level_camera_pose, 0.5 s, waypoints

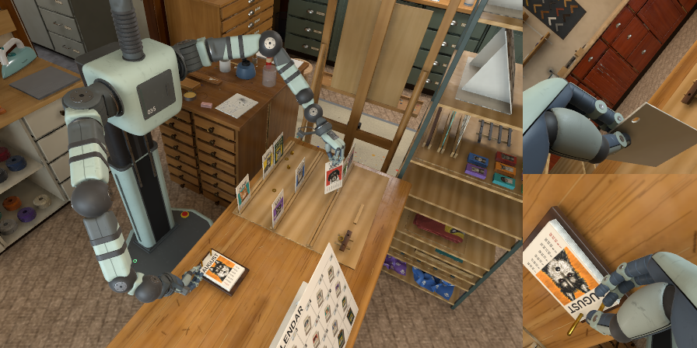R -158 978 535, 55 15 82, -1 98 -17, 14, tips 12 27 104, 20 53 105, 6 53 105, -8 34 55. L 311 841 918, 18 94 -30, -67 34 66, 0, tips 12 -31 104, 21 -39 105, 7 -42 105, -9 -37 47. Base. Camera 1048, 3 71 71, 100 -4 0
R461745384555515582499598483014t500500500i500500500m500500500r500500500 L578710479518594470433534566000t500500500i500500500m500500500r500500500 B500500500

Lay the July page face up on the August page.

R475730401573504568489599505014t500499501r500499499 L572704478519586454450549571000t504484494i496507497m498507496r500501500
